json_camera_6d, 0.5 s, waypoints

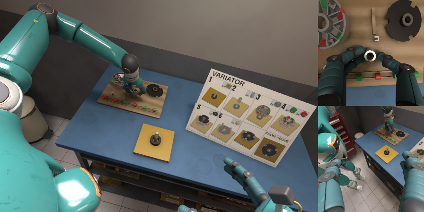R 104 162 355, -63 -22 74, 76 -37 54, 126, tips 0 -75 146, 12 74 147, -12 74 147. L -118 -71 895, -2 39 92, 94 31 -11, 25, tips 0 22 145, 12 -21 146, -12 -21 146. Base. Camera 687, 14 -65 -75
{"right": {"position": [0.104, 0.162, 0.355], "rotation": [-0.163, -0.902, -0.400, 0.757, -0.374, 0.536], "gripper": 0.126, "thumb": [0.000, -0.075, 0.146], "index": [0.012, 0.074, 0.147], "middle": [-0.012, 0.074, 0.147]}, "left": {"position": [-0.118, -0.071, 0.895], "rotation": [0.330, -0.868, 0.370, 0.944, 0.312, -0.109], "gripper": 0.025, "thumb": [0.000, 0.022, 0.145], "index": [0.012, -0.021, 0.146], "middle": [-0.012, -0.021, 0.146]}, "base": [0.000, 0.000, 0.000]}

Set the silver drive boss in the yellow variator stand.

{"right": {"position": [0.104, 0.162, 0.355], "rotation": [-0.163, -0.902, -0.400, 0.757, -0.374, 0.536], "gripper": 0.126, "thumb": [0.000, -0.075, 0.146], "index": [0.012, 0.074, 0.147], "middle": [-0.012, 0.074, 0.147]}, "left": {"position": [-0.118, -0.071, 0.894], "rotation": [0.330, -0.868, 0.370, 0.944, 0.313, -0.109], "gripper": 0.002, "thumb": [0.000, 0.009, 0.142], "index": [0.012, -0.010, 0.144], "middle": [-0.012, -0.011, 0.144]}, "base": [0.000, 0.000, 0.000]}
